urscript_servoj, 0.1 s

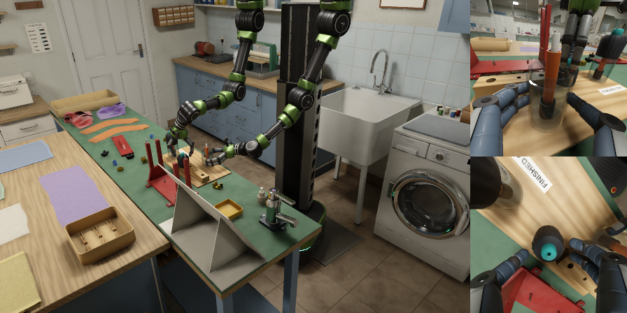R joints 6 19 77 -31 -73 -123, 617 -331 937, -1 4 -100, -50 86 4, 63, tips 0 -40 145, 12 40 147, -12 40 147. L joints -32 20 40 103 -53 -24, 564 -211 911, 71 -67 -21, -68 -73 0, 52, tips 0 34 145, 12 -35 146, -12 -35 146. Torso joints 765. Camera 1754 690 1722, -75 -46 -48, -51 86 -4
servoj([0.1125, 0.3387, 1.3390, -0.5354, -1.2812, -2.1552]) # right
rq_move(128) # right
set_thumb([0.000, -0.040, 0.145]) # right
set_index([0.012, 0.040, 0.147]) # right
set_middle([-0.012, 0.040, 0.147]) # right
servoj([-0.5559, 0.3430, 0.6921, 1.7900, -0.9192, -0.4151]) # left
rq_move(149) # left
set_thumb([0.000, 0.034, 0.145]) # left
set_index([0.012, -0.035, 0.146]) # left
set_middle([-0.012, -0.035, 0.146]) # left
set_torso([0.765])

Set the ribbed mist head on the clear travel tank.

servoj([0.1115, 0.3420, 1.2680, -0.5462, -1.2254, -2.1181]) # right
rq_move(147) # right
set_thumb([0.000, -0.037, 0.145]) # right
set_index([0.012, 0.036, 0.146]) # right
set_middle([-0.012, 0.037, 0.146]) # right
servoj([-0.5557, 0.3435, 0.6909, 1.7909, -0.9198, -0.4160]) # left
rq_move(179) # left
set_thumb([0.000, 0.009, 0.137]) # left
set_index([0.012, -0.012, 0.140]) # left
set_middle([-0.012, -0.012, 0.140]) # left
